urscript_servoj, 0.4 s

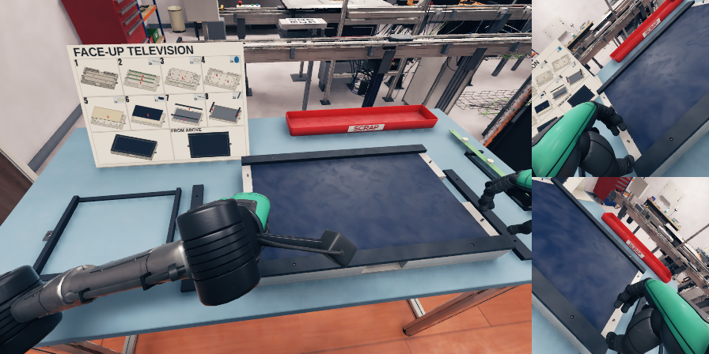R joints 41 129 -65 123 140 -20 -44, 337 -479 81, 5 0 -100, 98 21 4, 37, tips 15 21 125, 24 73 126, 7 73 125, -9 40 66, -22 40 59. L joints 49 22 -66 139 16 -113 68, 333 -19 81, 4 -1 -100, -98 17 -5, 38, tips 15 -20 124, 24 -73 125, 6 -74 125, -10 -40 66, -21 -39 60. Torso joints 258. Base. Head -6 40. Camera 131 -9 444, 69 -8 -72, -10 -99 1
servoj([0.7116, 2.2556, -1.1418, 2.1383, 2.4479, -0.3424, -0.7728]) # right
rq_move(156) # right
set_thumb([0.015, 0.021, 0.125]) # right
set_index([0.024, 0.073, 0.126]) # right
set_middle([0.007, 0.073, 0.125]) # right
set_ring([-0.009, 0.040, 0.066]) # right
set_little([-0.022, 0.040, 0.059]) # right
servoj([0.8590, 0.3791, -1.1595, 2.4182, 0.2732, -1.9715, 1.1876]) # left
rq_move(154) # left
set_thumb([0.015, -0.020, 0.124]) # left
set_index([0.024, -0.073, 0.125]) # left
set_middle([0.006, -0.074, 0.125]) # left
set_ring([-0.010, -0.040, 0.066]) # left
set_little([-0.021, -0.039, 0.060]) # left
set_torso([0.258])
set_base([0.000, 0.000, 0.0000])
set_head([-0.1056, 0.6940])

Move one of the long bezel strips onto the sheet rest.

servoj([0.6464, 2.3767, -1.1861, 2.2852, 2.3958, -0.1525, -0.5892]) # right
set_thumb([0.015, 0.020, 0.125]) # right
set_middle([0.007, 0.072, 0.125]) # right
set_ring([-0.010, 0.040, 0.066]) # right
set_little([-0.021, 0.039, 0.059]) # right
servoj([1.2732, 0.3162, -1.5094, 2.3842, 0.5452, -2.0248, 1.7638]) # left
rq_move(155) # left
set_index([0.023, -0.073, 0.125]) # left
set_middle([0.006, -0.073, 0.125]) # left
set_ring([-0.010, -0.040, 0.065]) # left
set_little([-0.021, -0.039, 0.059]) # left
set_head([-0.1039, 0.6913])
